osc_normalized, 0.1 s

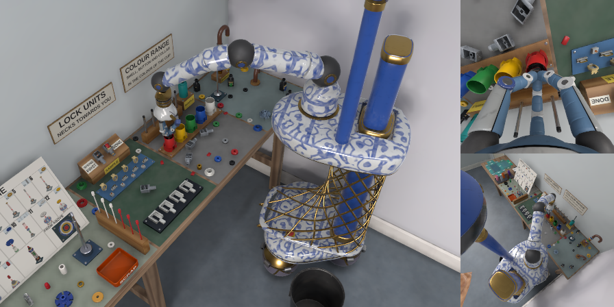R 615 229 104, 0 0 -100, 88 47 0, 0, tips 0 -8 147, 7 4 147, -6 3 147. Base. Camera -87 1408 1376, 24 -65 -72, -94 -34 0

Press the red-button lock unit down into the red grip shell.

[0.000, 0.000, -0.023, 0.000, 0.000, 0.000, 1.00, 0.000, 0.000, 0.000, 0.000, 0.000, 0.000, 0.000, 0.000, 0.000, 0.000, 0.000, 0.000]
